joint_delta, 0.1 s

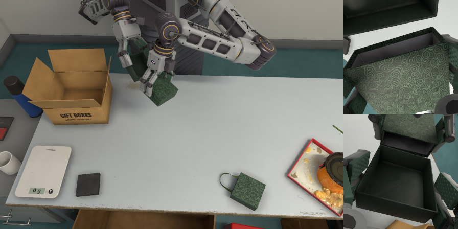R joints 61 -9 -58 97 -131 81 -15, 443 318 317, 21 68 -70, 95 4 32, 88. L joints -3 72 24 128 77 -103 126, 452 432 274, 30 1 -95, -95 -12 -30, 97. Torso joints 287. Camera 819 927 968, -38 -43 -82, -74 68 -1

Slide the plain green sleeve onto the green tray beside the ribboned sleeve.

R504493497496492500511496 L500499501500500500500494
